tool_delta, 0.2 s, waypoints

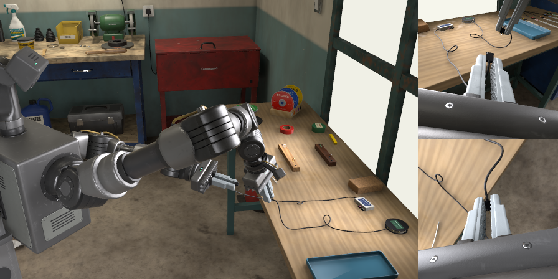R 170 691 1062, 31 93 18, -56 34 -76, 9. L 67 698 1141, 91 13 -38, -40 23 -88, 9. Camera 793, 0 43 90, 100 1 0

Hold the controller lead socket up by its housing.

R533509516498494517491 L500499500500500500491
